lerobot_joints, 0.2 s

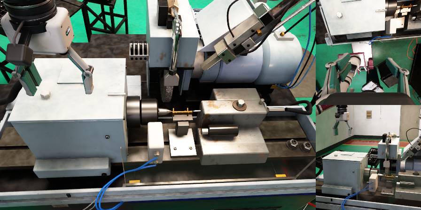R joints 26 -3 -11 70 -1 113 -32, 481 -201 1488, 0 0 -100, -10 -100 0, 93. Torso joints 473. Camera 149 -351 1813, 65 -7 -76, -6 -100 5
{"j1.pos": 26.1, "j2.pos": -2.9, "j3.pos": -11.1, "j4.pos": 70.1, "j5.pos": -0.6, "j6.pos": 112.8, "j7.pos": -31.8, "grip.pos": 78, "t1.pos": 472.7}

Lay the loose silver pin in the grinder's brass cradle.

{"j1.pos": 26.1, "j2.pos": -1.0, "j3.pos": -10.8, "j4.pos": 70.8, "j5.pos": -0.2, "j6.pos": 110.3, "j7.pos": -22.9, "grip.pos": 67, "t1.pos": 472.6}
